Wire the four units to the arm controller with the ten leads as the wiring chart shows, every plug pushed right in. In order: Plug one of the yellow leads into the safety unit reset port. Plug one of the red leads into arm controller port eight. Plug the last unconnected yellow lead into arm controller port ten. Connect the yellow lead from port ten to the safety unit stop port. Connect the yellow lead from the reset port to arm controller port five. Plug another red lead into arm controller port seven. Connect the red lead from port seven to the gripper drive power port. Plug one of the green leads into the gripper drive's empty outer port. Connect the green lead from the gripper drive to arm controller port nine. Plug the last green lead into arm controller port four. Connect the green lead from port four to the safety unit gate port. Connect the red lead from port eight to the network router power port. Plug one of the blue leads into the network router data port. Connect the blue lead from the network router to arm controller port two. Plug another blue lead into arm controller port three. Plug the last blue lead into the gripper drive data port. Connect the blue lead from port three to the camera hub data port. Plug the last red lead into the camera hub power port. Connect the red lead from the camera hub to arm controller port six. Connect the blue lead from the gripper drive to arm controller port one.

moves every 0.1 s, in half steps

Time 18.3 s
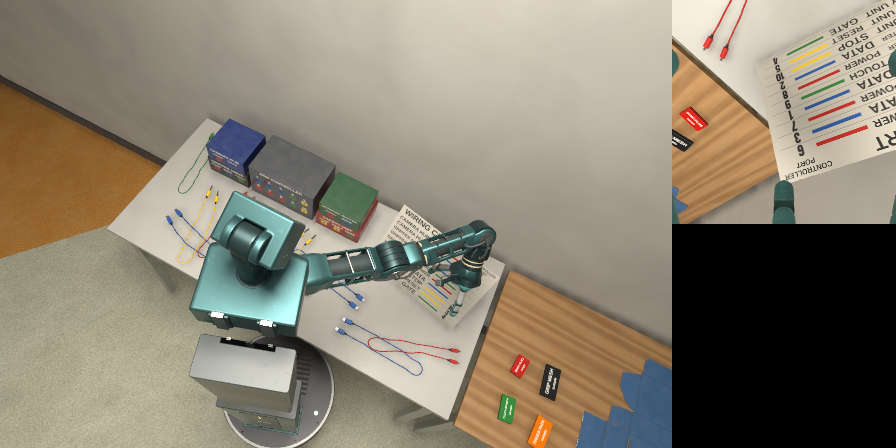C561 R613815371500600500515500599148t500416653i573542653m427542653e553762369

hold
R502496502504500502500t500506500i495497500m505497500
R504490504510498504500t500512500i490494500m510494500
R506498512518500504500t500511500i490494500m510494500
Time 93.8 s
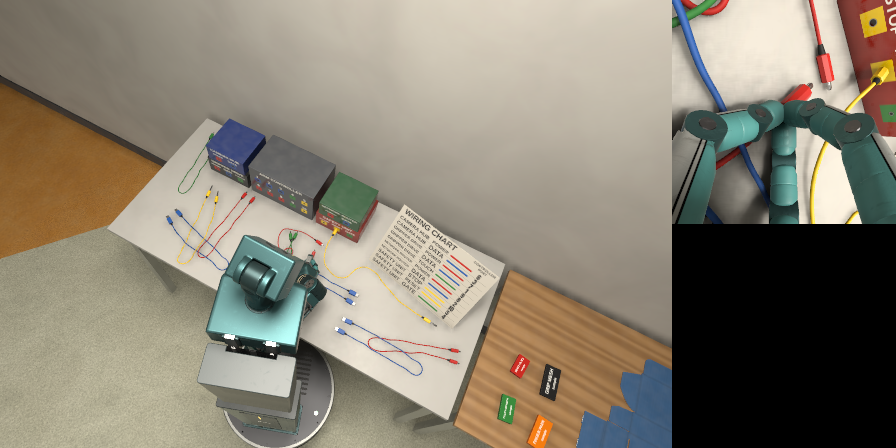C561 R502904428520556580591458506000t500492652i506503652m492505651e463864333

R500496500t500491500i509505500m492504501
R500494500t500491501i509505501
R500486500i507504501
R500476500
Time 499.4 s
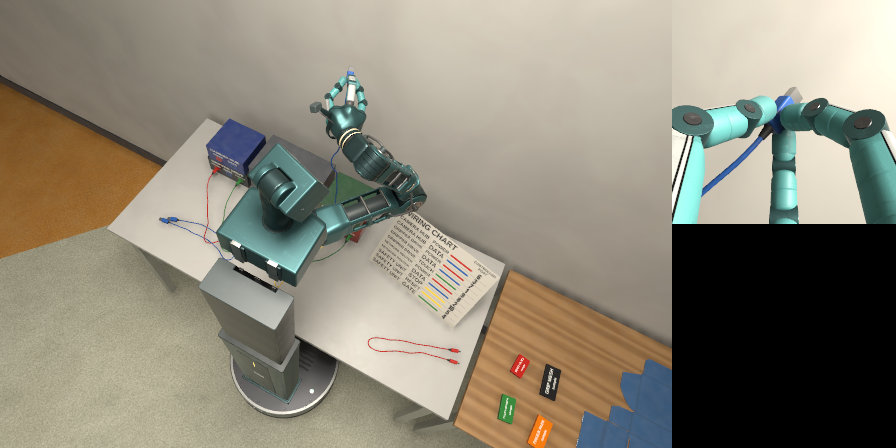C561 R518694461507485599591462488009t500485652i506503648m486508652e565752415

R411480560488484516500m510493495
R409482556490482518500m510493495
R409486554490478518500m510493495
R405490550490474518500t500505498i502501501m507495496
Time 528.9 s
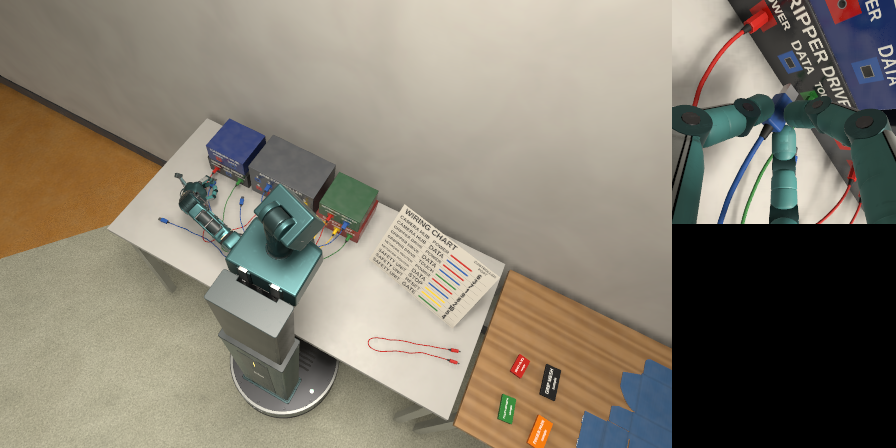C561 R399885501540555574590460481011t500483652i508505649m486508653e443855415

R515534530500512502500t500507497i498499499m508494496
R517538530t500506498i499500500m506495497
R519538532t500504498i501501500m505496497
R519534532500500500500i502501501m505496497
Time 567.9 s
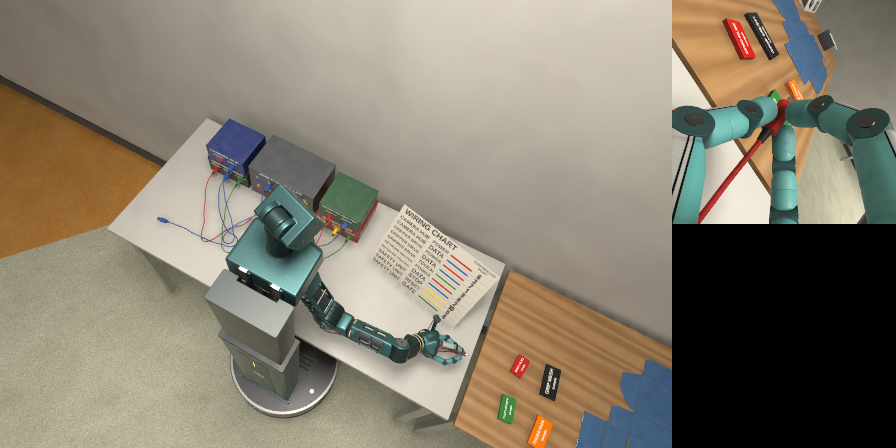C561 R633877334597515479488454412010t500485652i509505650m487508651e519867363

R488436508491494464500
R484430508491494462500
R480426510493492462500
R476416511495492464500
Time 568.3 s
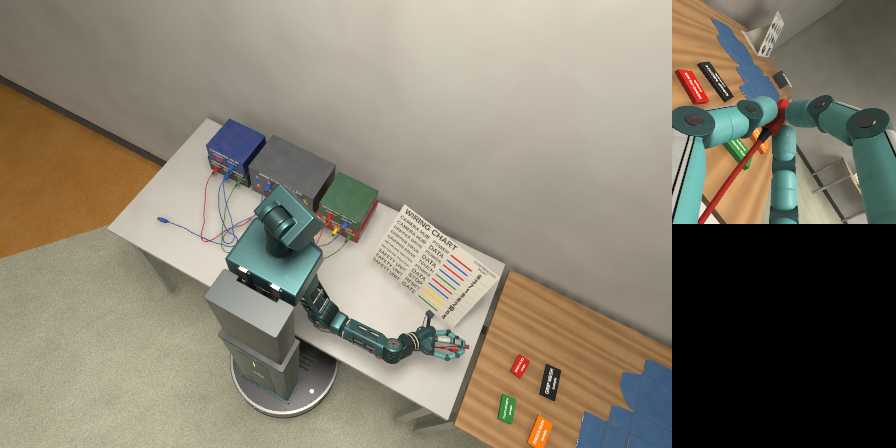C561 R630860337598487484480454414010t500485652i509505650m487508651e514869364

R472408513495492464500t500504498i498499499m505497498
R470404515493492466500t500505498m506496498
R468404517493490468500t500506498i496498499m507495497
R468404517495488472500t500505498i498499499m506496497
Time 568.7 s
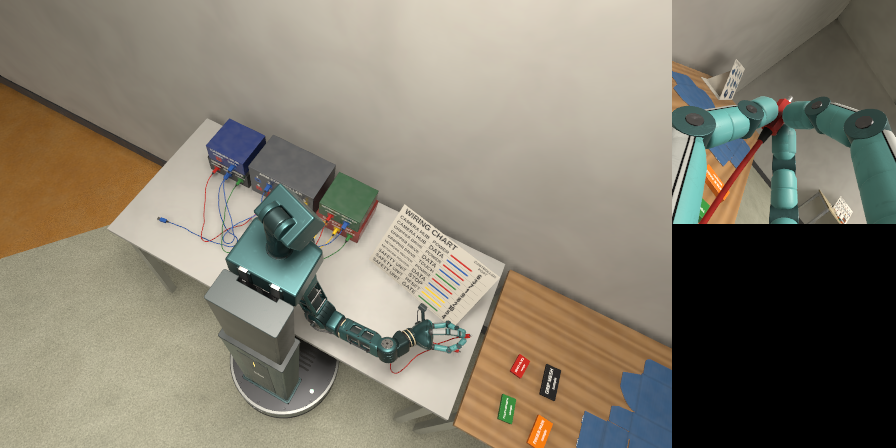C561 R623839340593464491475456414008t500486652i507504649m487507652e511870364

R468402517497488474500t500506497i498499499m507495496
R470402517498488478500t500505498i501500500m506496497
R474406519498488482500t500504498i502501501m505497497
R482414514498490486500t500503499i503502502m504497498
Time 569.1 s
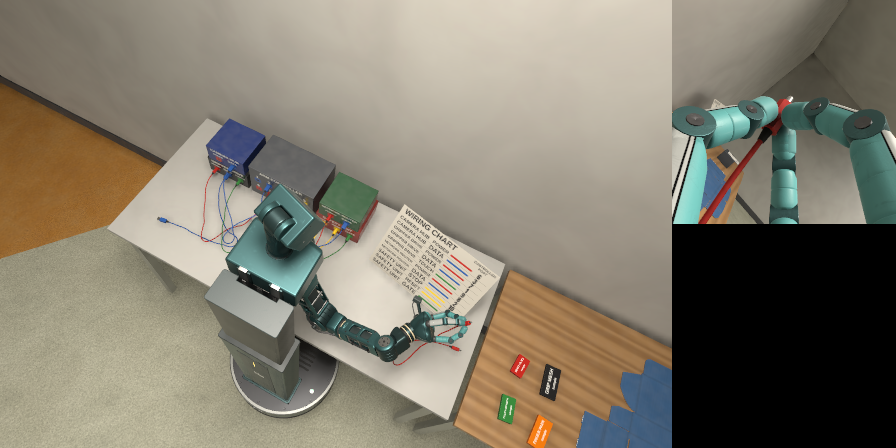C561 R617818344587450500476458413008t500486652i507504649m487508652e513869362

R486422512498490488500t500503499m503498499
R490424508498490490500
R494426508498490494500
R496426506500490496500m504497498
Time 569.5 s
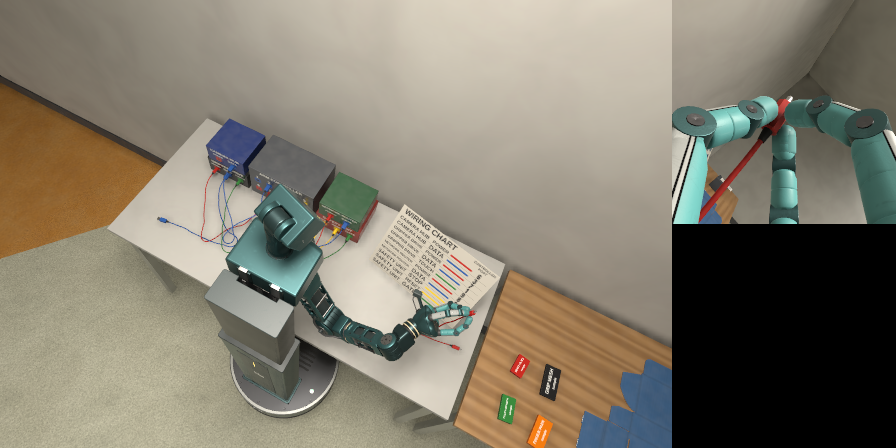C561 R615803346584446506479458412010t500486652i509505650m486508652e519865358

R498424506500490496500
R498424508500488496500
R498424508500488496500
R498426510498490496500
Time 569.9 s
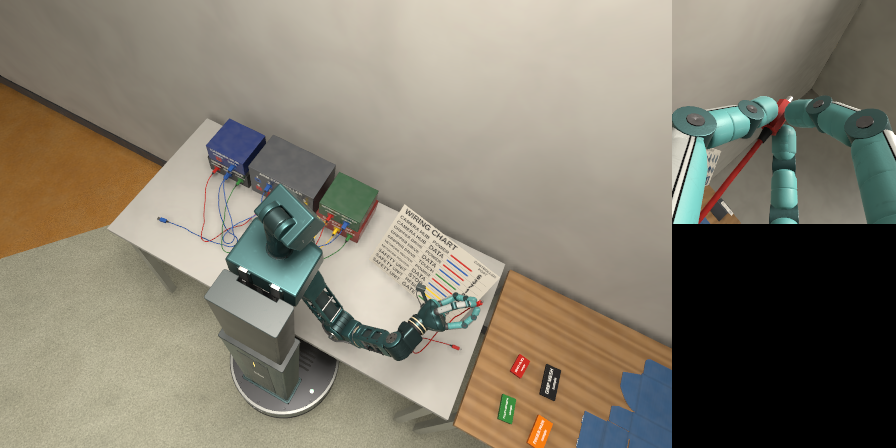C561 R614785348581444514487458410010t500486652i509505650m486508652e527859351

R496426512498490496500
R494426514498490498500
R492426514500490498500
R492426514500490498500
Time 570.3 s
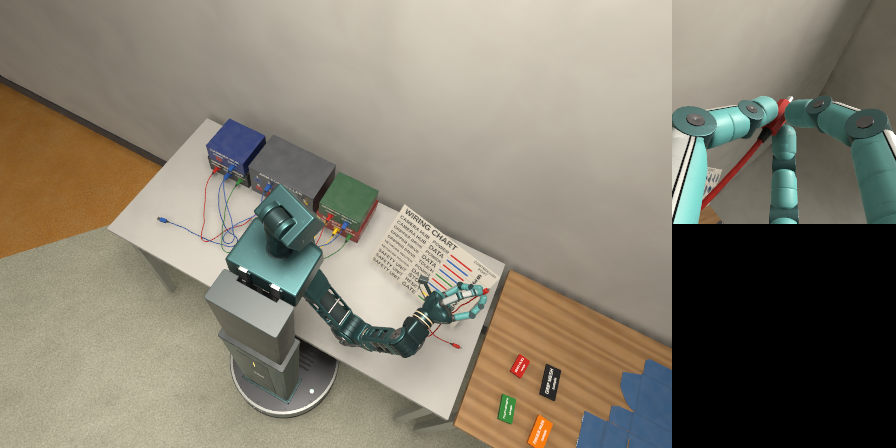C561 R613769351579442520493458410010t500486652i509505650m486508652e535850345

R492426516500490498500
R494426514500490498500
R494426514500490498500
R496426512500490498500
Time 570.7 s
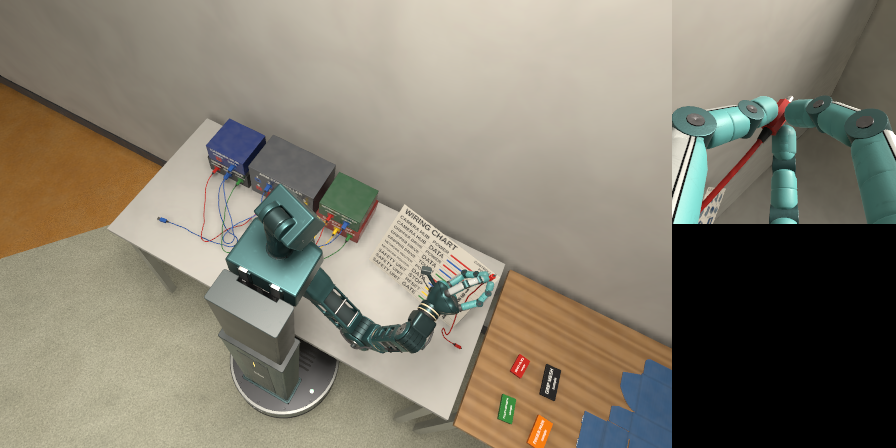C561 R612752354577442526499458409010t500486652i509505650m486508652e543840340

R496430512500490498500
R496442510500492498500
R496460506500496498500
R498478504
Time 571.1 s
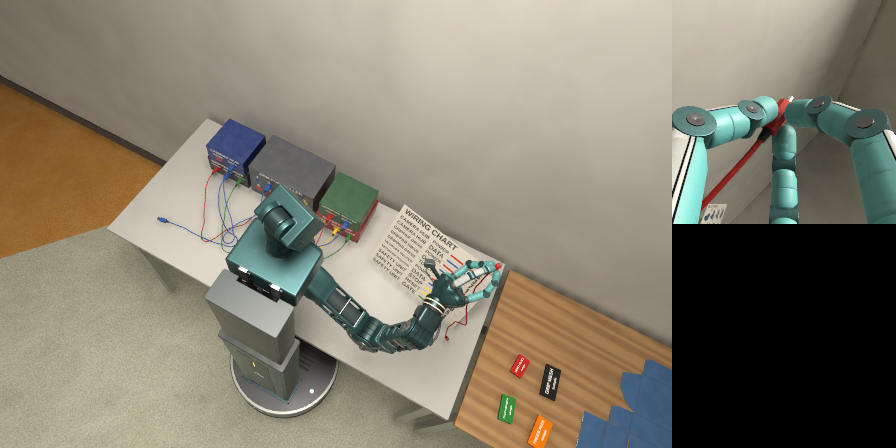C561 R611742356575441530503458409010t500486652i509505650m486508652e548830337

hold
hold
hold
hold
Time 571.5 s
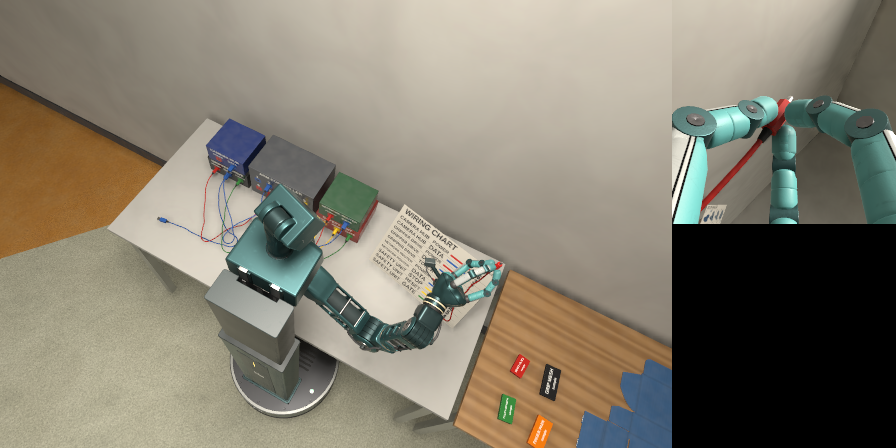C561 R611741356575441530503458409010t500486652i509505650m486508652e549829337

hold
hold
hold
hold
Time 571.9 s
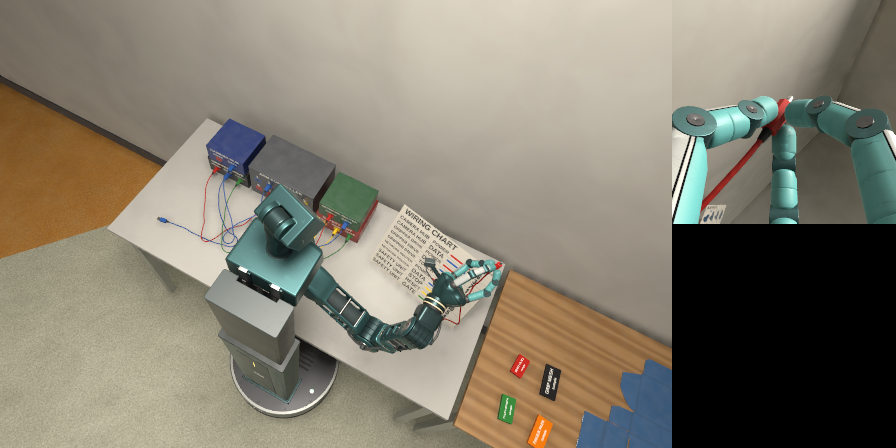C561 R611741356575441530503458409010t500486652i509505650m486508652e549829337

hold
hold
hold
hold
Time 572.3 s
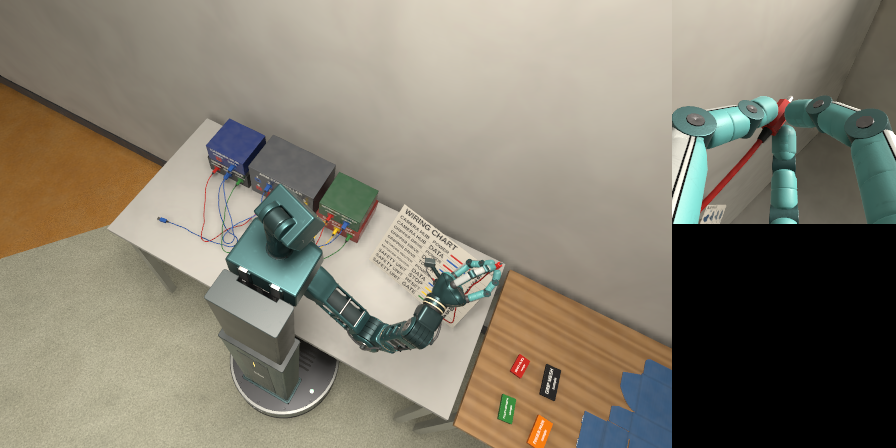C561 R611741356575441530503458409010t500486652i509505650m486508652e549829337

hold
hold
hold
hold
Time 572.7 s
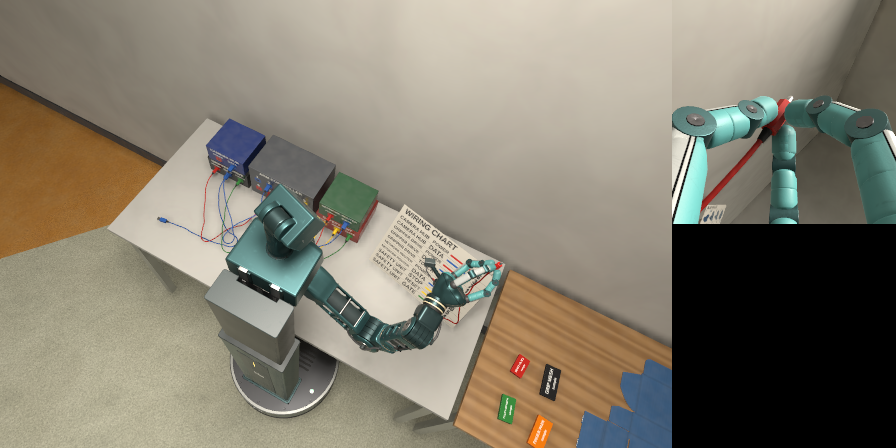C561 R611741356575441530503458409010t500486652i509505650m486508652e549829337

hold
hold
hold
hold
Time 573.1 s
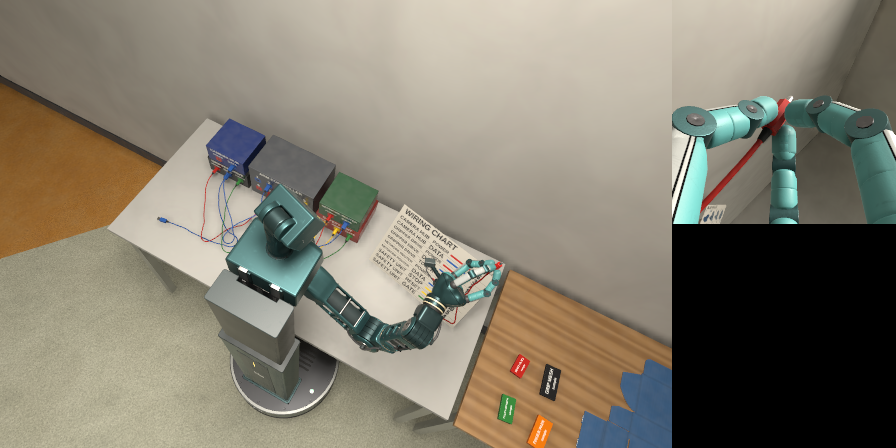C561 R611741356575441530503458409010t500486652i509505650m486508652e549829337

hold
hold
hold
hold
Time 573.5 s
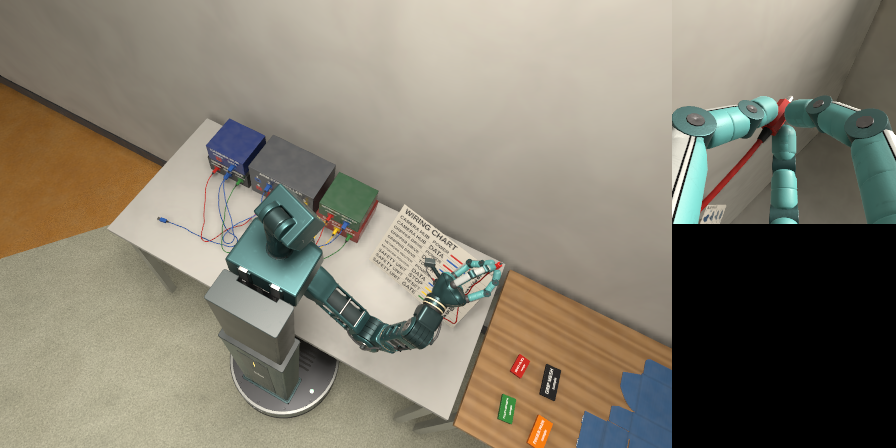C561 R611741356575441530503458409010t500486652i509505650m486508652e549829337

hold
hold
R496494512500494502500
R493488526502490504500
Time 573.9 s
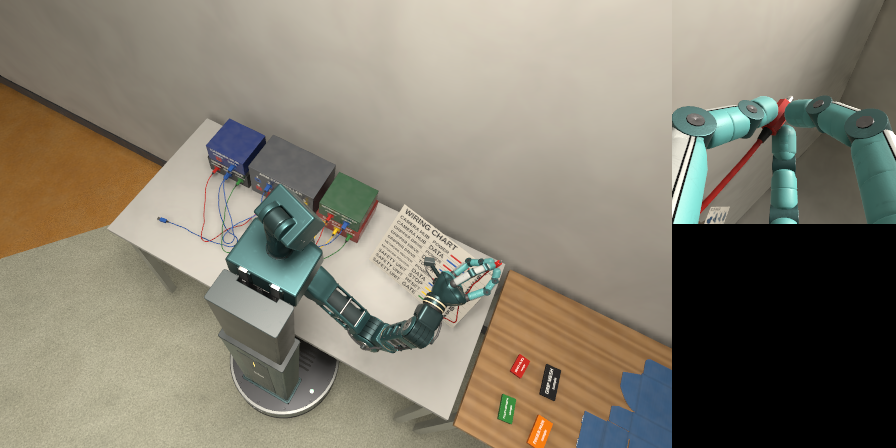C561 R611740358574441532506458409010t500486652i509505650m486508652e549829337

R487482538504488506500
R483474544504486506500
R479468542506486504500
R475464537506486504500
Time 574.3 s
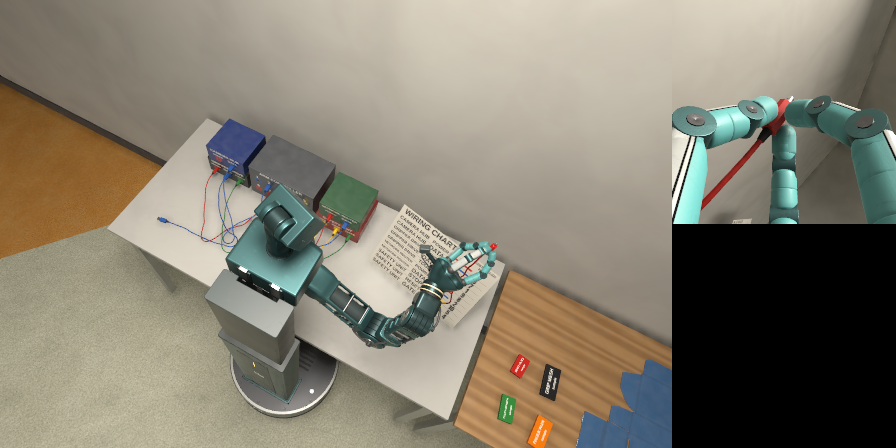C561 R607735367573443537516462409010t500486652i509505650m486508652e552825339

R473462533506488504500
R471458531506490504500
R469458529506492502500
R465456531504494502500
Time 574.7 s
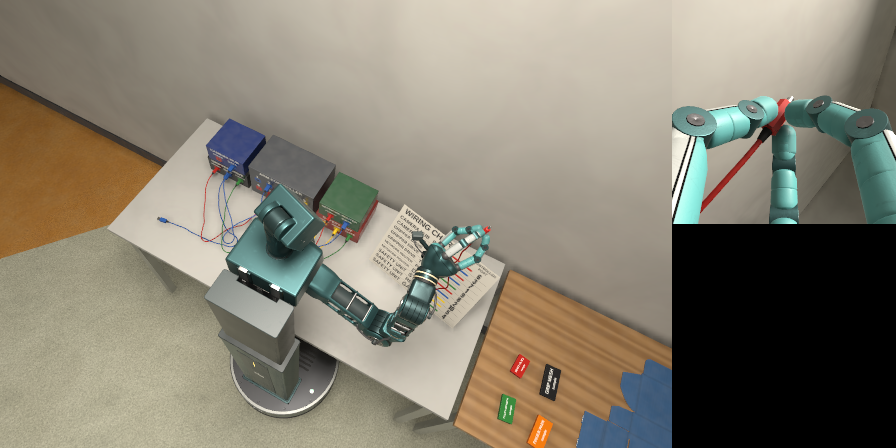C561 R600726374572443539523467409010t500486652i509505650m486508652e555819339

R457450539504492502500
R449442547506492502500
R443440559506492502500
R440442569506490500500
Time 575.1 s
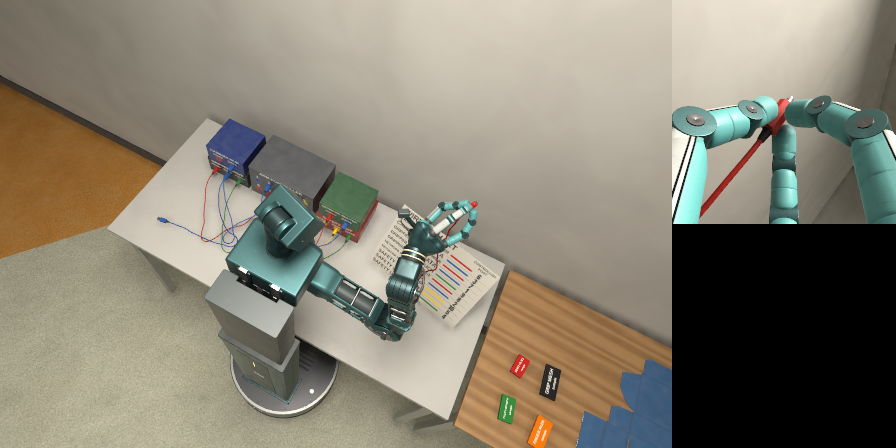C561 R589713385571443541529471409010t500486652i509505650m486508652e560808340

R440448575504490500500
R442452579502490498500
R444456583502488498500
R446462585502488498500
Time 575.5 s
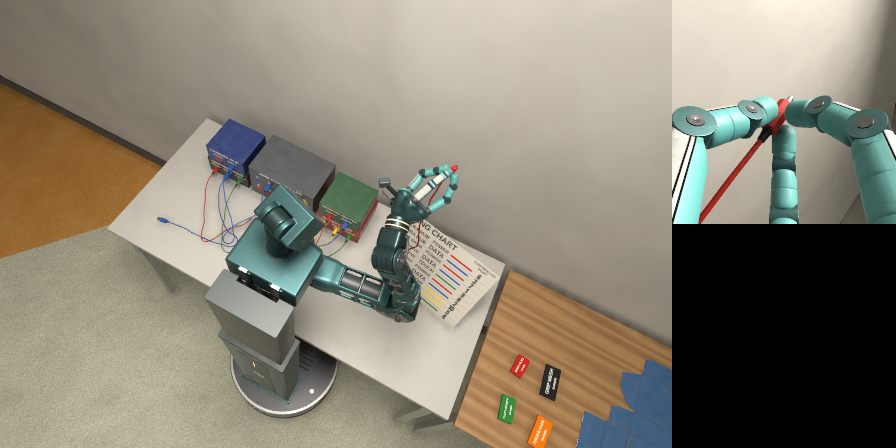C561 R576703402567441546537472411010t500486652i509505650m486508652e567795350

R446464589502488500500
R446464589504488500500
R446464589504486502500
R444466587504484504500
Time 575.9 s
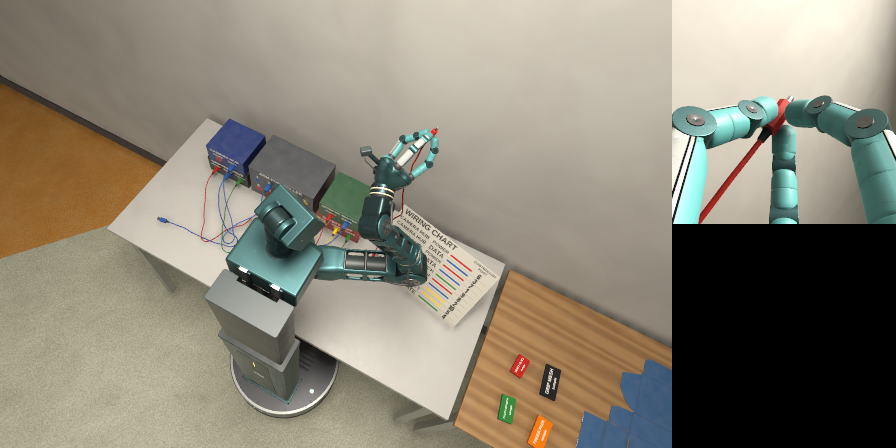C561 R565695422563441551546475414010t500486652i509505650m486508652e572782372

R442466585504484506500
R438468583504482506500
R436470583502480508500t500502499m505498498
R434472581502478510500m505498498
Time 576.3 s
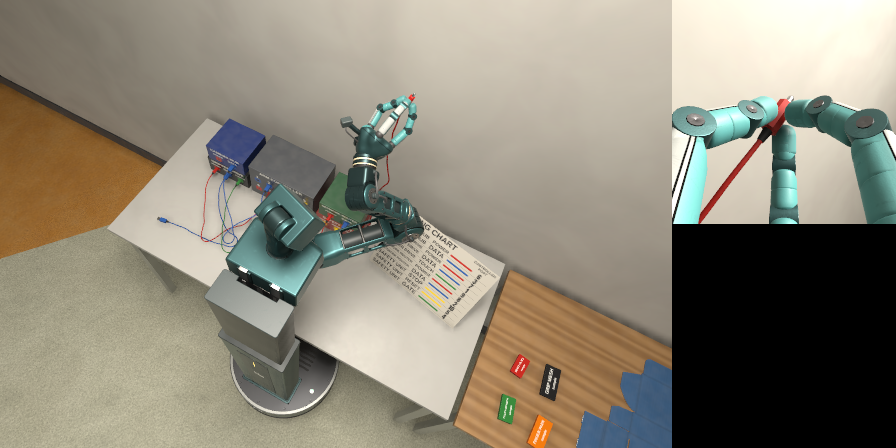C561 R551689440558443558558480421010t500486652i509505650m486508652e568771402

R430474580500478512500m505499498
R428476578496476512500m505499498
R424480574494476512500m505499498
R422484570492474512500m505499498
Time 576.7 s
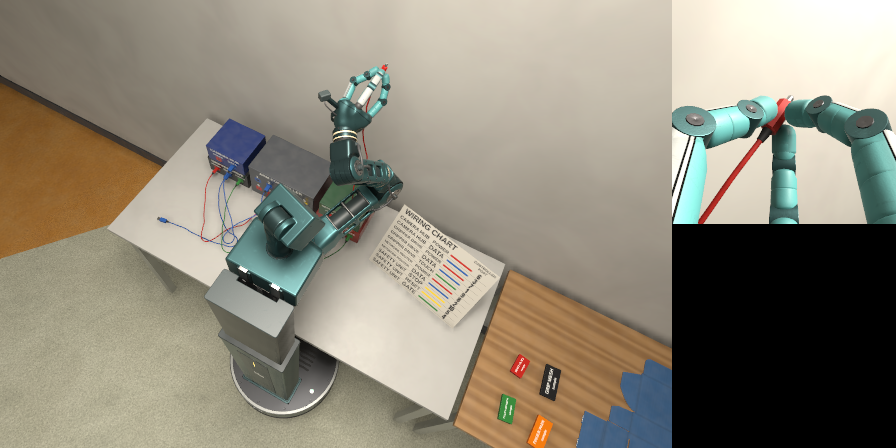C561 R535684457552450569573485433010t500485652i509505650m487508652e552763429

R417488568490472510500
R415492566488472508500
R413496562488472506500
R411500560486472504500
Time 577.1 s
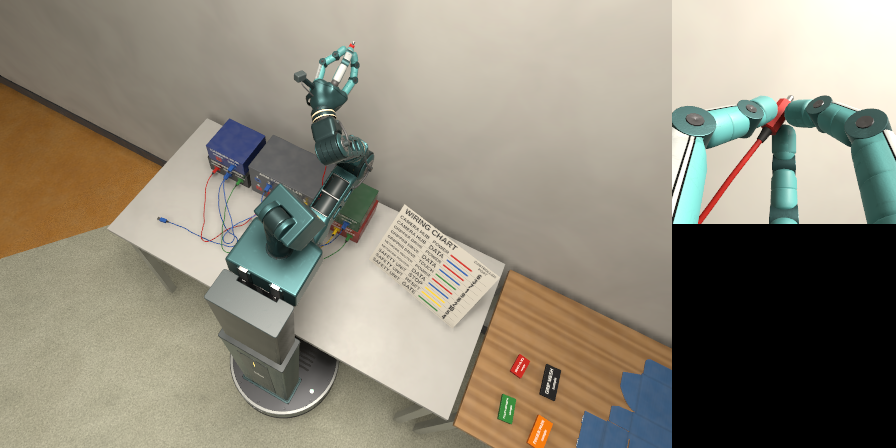C561 R516683472539459583586484452010t500485652i509505650m487508652e531758446

R409502556486470502500
R409504552488470500500
R409508548488470498500
R407514548488468498500
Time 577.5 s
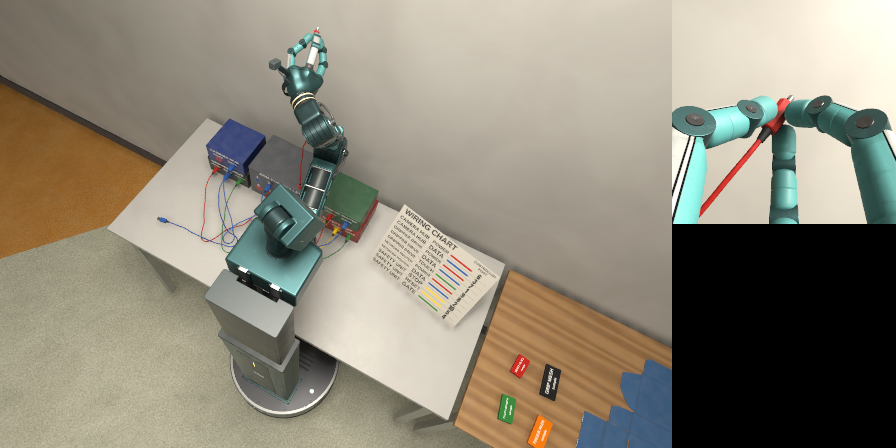C561 R498684482522467592594481471010t500485652i509505650m487508652e513757455

R405520546488468498500
R405522542490466498500
R405526538490466500500
R409532536490466500500
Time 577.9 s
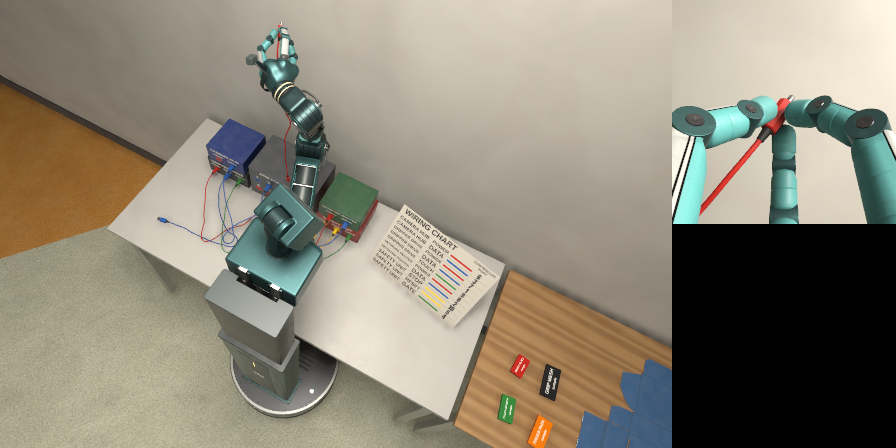C561 R474690493495476597598479499010t500485652i509505650m487508652e498761461

R409538534490464500500
R411546532492464502500t500503499m505498498
R417552528492464504500m505498498
R423556524490466506500m504499498
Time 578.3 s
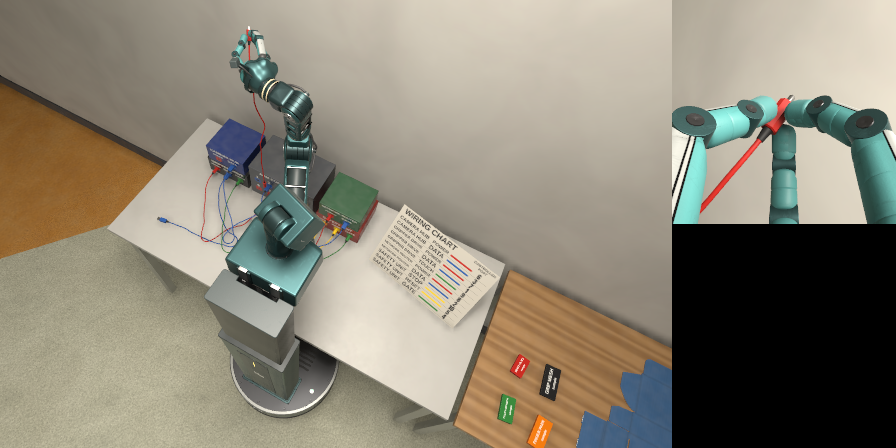C561 R454701499470481594595482526010t500485652i509505650m487508652e489771464

R438550517492470506500t500504498m505498498
R452544511494476506500t500503498m504499498
R464540507494480506500m504499498
R468538505492482508500m504499498
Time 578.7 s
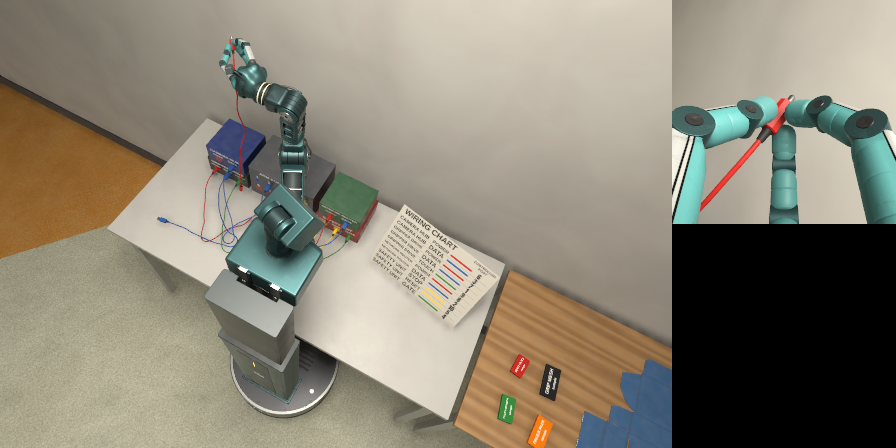C561 R444710502457484589590488542010t500485652i509505650m487508652e485782466

R470540503492482508500m504499498
R470542503494482508500
R472544503494484508500
R474544501492484508500
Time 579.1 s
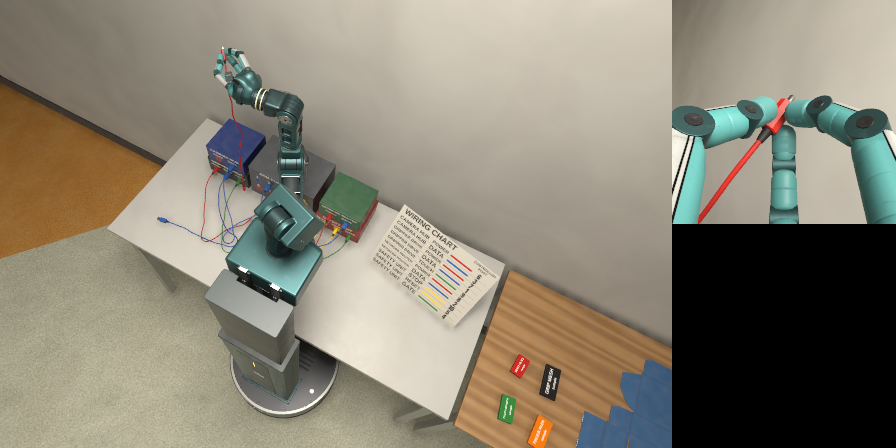C561 R437720502446486583584497554010t500486652i509505650m486508652e483792466

R478544498490484508500
R480546496490484510500
R480548494492486510500
R482550494492486510500m505498498
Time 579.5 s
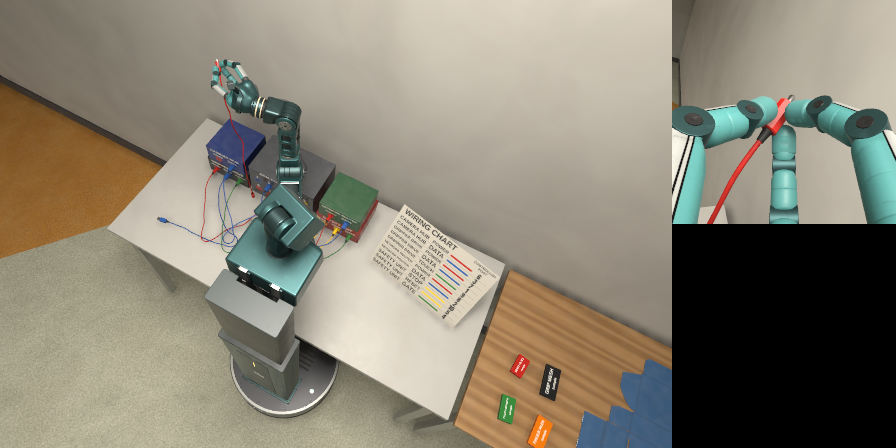C561 R432730501438487577577507563010t500486651i509505650m486508652e482804465

R484550492490486510500
R484550490490486510500
R484550488490486510500
R486550486490488510500
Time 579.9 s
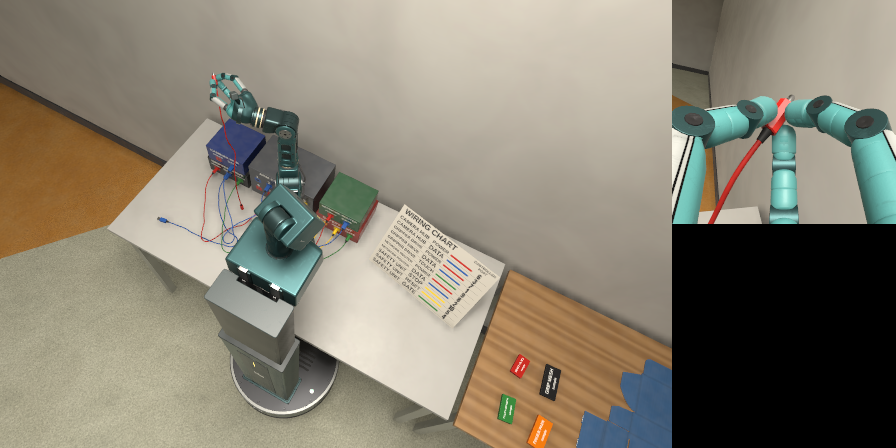C561 R428741499431487571569517570010t500485652i509505650m487508652e481816462

R490540488490490508500
R494528492494494504500
R496520494496496502500
R496516494496496504500
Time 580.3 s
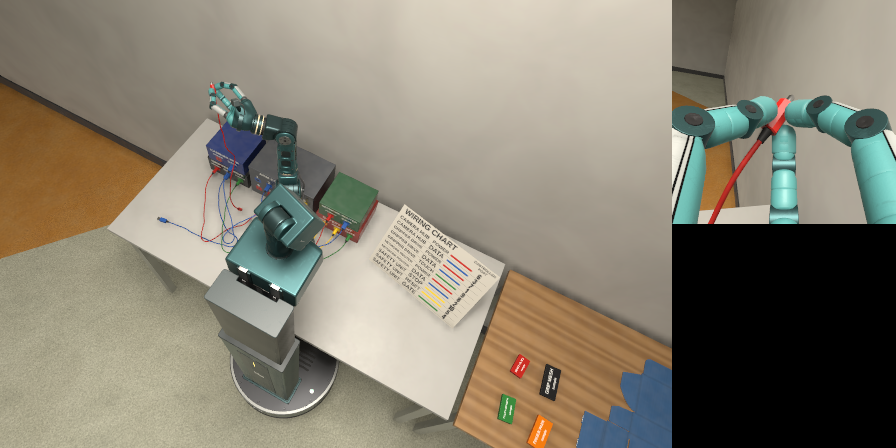C561 R427747497429488569565523572010t500485652i509505650m487508652e480823459

R496516494496496504500
R498516494496496502500
R498516494496496502500
R498518492496496504500
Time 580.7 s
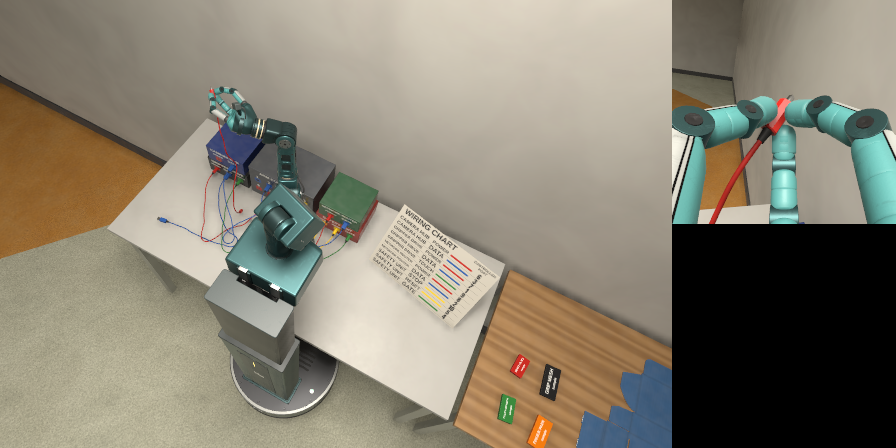C561 R426751495427488567563527573010t500485652i509505650m487508652e480827457

R496520490496496504500
R494528488494496504500
R490546480490492506500
R485564468486488510500
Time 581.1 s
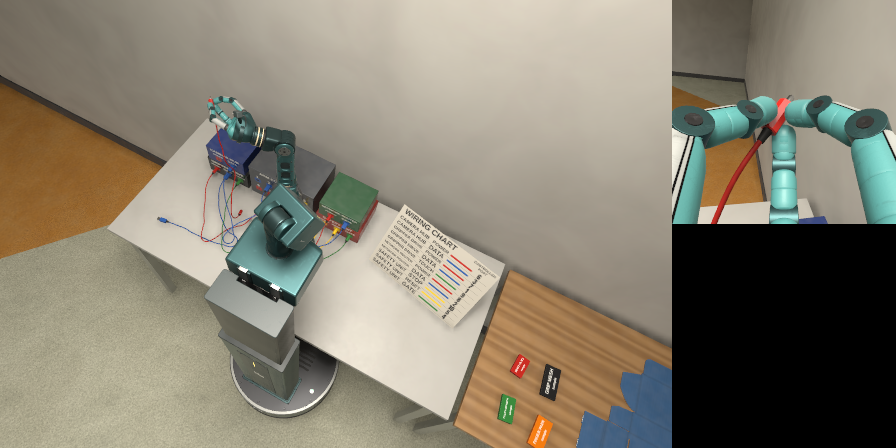C561 R424759492424489564558534574010t500485652i509505650m487508652e480834453

R481578458482488512500
R479588448480488510500
R477590443480488508500
R475588443480490504500
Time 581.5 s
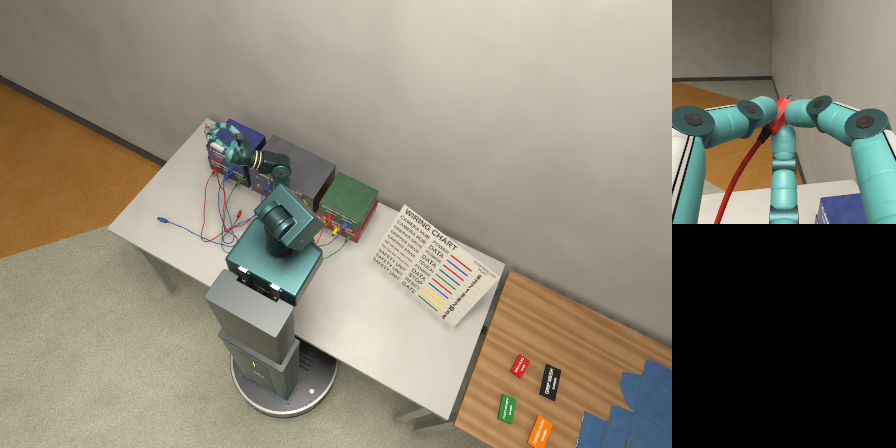C561 R419778480420492559548549573010t500485652i509505650m487508652e478852438

R471586443480492500500
R469580447482494498500
R481548466490496498500
R494516488
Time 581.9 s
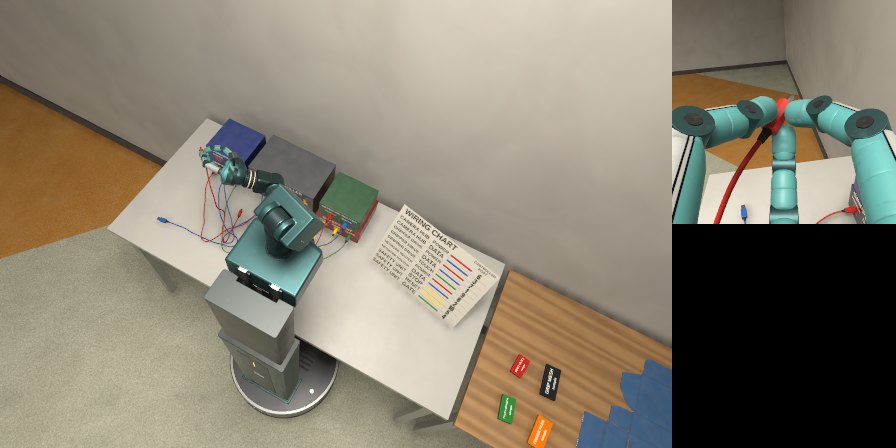C561 R414792471418498557546556569010t500485652i509505650m487508652e476863423

Rt500502499m505498498
Rm505498498
Rm505498498
Rm504499498
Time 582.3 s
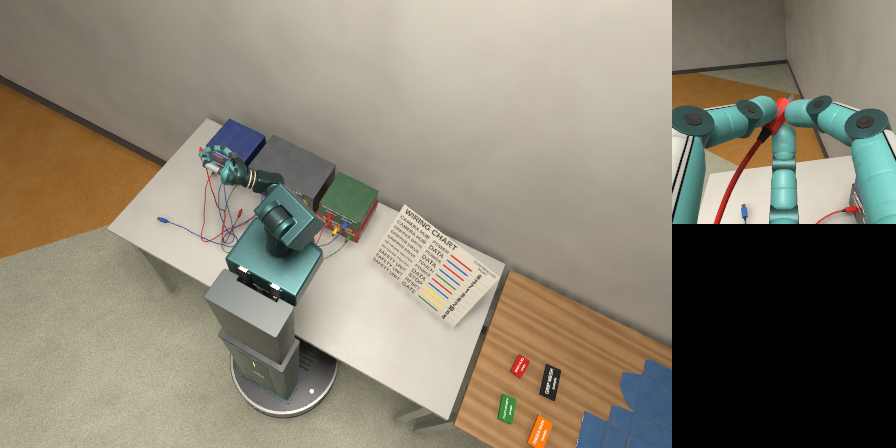C561 R414792471417498556546556569010t500485652i509505650m487507652e476863423

hold
hold
hold
R484536480494500494500
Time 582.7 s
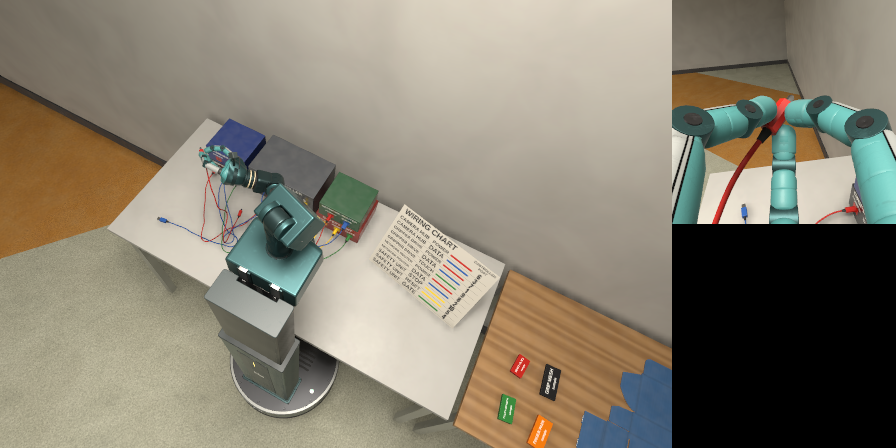C561 R414792471418499557546556569010t500485652i509505650m487508652e476863423

R465574461488500486500
R455590457486502480500
R453590465487504476500t500503499m505498498
R454590483489508470500m505498498
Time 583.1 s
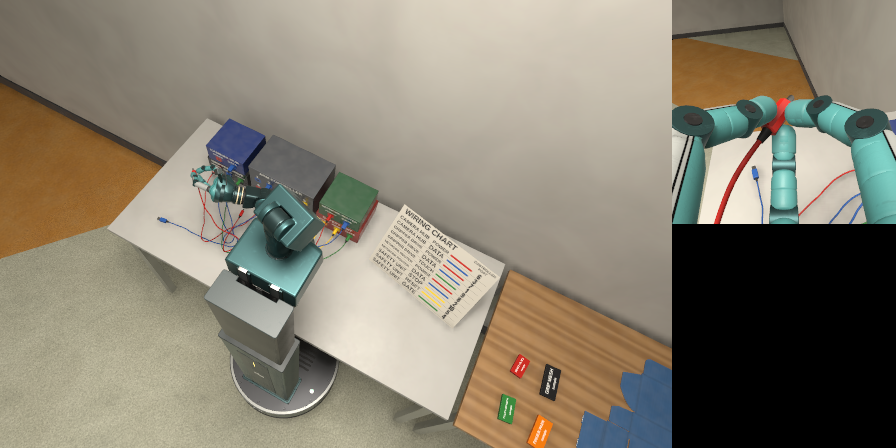C561 R405810463419514557555555563010t500485652i509505650m487508652e474868410

R454590497491510466500t500504498i499499499m506497497
R456586509493512464500t500505498i498499499m507497497
R460578517495512464500t500506497i497498498m507496496
R465570525497514464500t500507497i496498498m508496496
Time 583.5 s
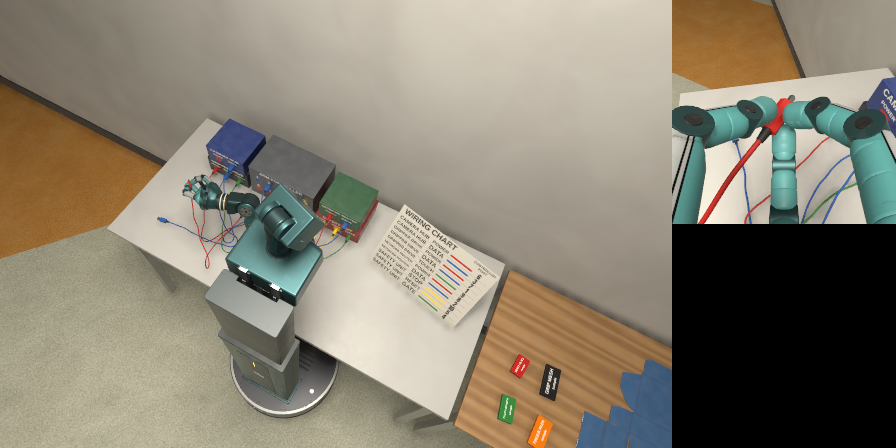C561 R396829465431537563572541555008t500485652i507504649m487507651e470869406

R467564531499516466500t500508497i496498498m509495495
R469558535499518466500
R473550537497518466500t500507497
R475544539499518468500
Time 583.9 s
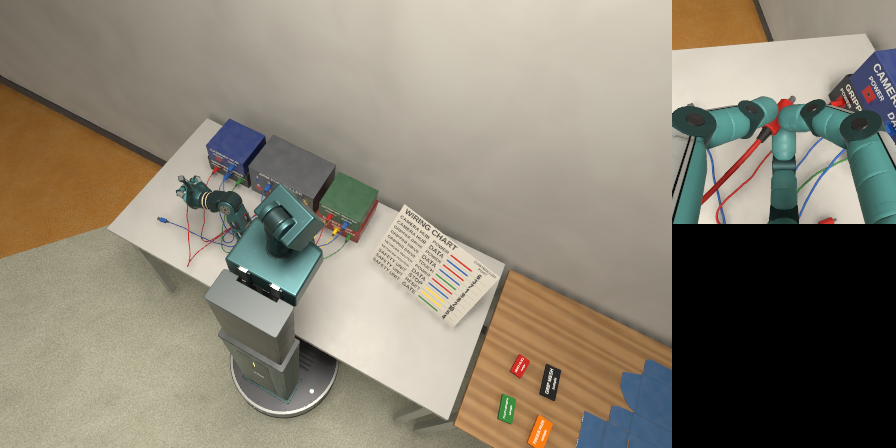C561 R389844473454554571588519543005t500486652i504502648m487507651e462866408

R477540541501520468500
R481534540501522468500
R483528542501522470500
R485524542501524472500
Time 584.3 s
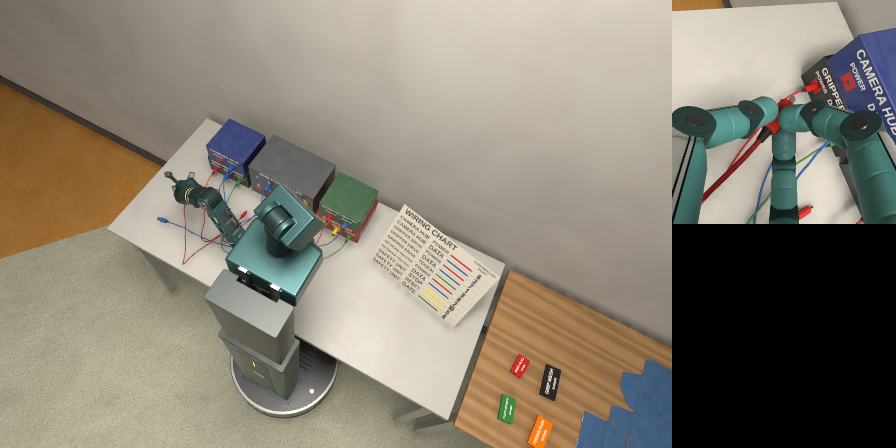C561 R386852483480561577596496528005t500486652i504502648m488507651e452861411

R489520542501524472500
R491516544501524472500
R495516546503526474500
R501516548503528474500
